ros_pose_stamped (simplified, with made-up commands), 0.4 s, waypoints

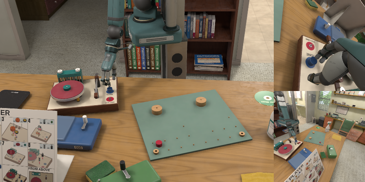R 278 383 92, 0 0 -100, 53 85 0, 43, tips 15 18 125, 24 76 125, 6 76 125. Base. Camera 214 1697 924, -4 -82 -57, -99 9 -6
pose: {position: {x: 0.2780, y: 0.3829, z: 0.0921}, orientation: {x: -0.275, y: -0.962, z: -0.002, w: 0.001}}
gripper: {position: 0.0429}
thumb: {thumb_x: 0.0153, thumb_y: 0.0180, thumb_z: 0.1246}
index: {index_x: 0.0240, index_y: 0.0761, index_z: 0.1253}
middle: {middle_x: 0.0059, middle_y: 0.0756, middle_z: 0.1251}
base: {forward: 0.0000, left: 0.0000, turn_left: 0.000}

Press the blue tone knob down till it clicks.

pose: {position: {x: 0.2771, y: 0.3781, z: 0.0802}, orientation: {x: -0.279, y: -0.960, z: -0.002, w: 0.001}}
gripper: {position: 0.0439}
thumb: {thumb_x: 0.0154, thumb_y: 0.0173, thumb_z: 0.1246}
index: {index_x: 0.0240, index_y: 0.0765, index_z: 0.1253}
middle: {middle_x: 0.0059, middle_y: 0.0759, middle_z: 0.1251}
base: {forward: -0.0001, left: 0.0000, turn_left: 0.000}
